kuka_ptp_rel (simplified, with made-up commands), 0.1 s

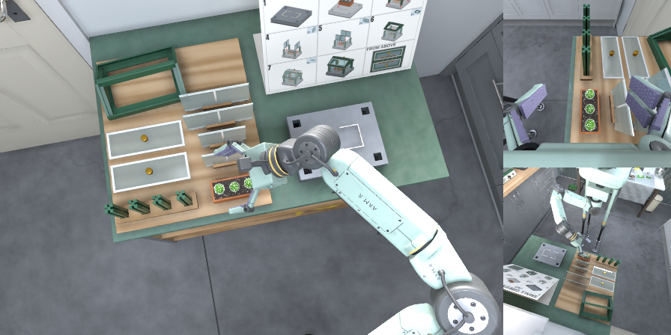R joints 62 116 -87 103 -22 64 -66, 681 123 174, -8 73 -68, 99 11 0, 120. Torso joints 585. Base. Camera 519 84 1035, 22 -2 -98, -8 -100 1

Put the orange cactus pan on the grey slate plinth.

PTP_REL {A1 -0.07, A2 -0.24, A3 -0.23, A4 0.00, A5 -0.21, A6 -0.06, A7 -0.14}
GRIP(80.0)
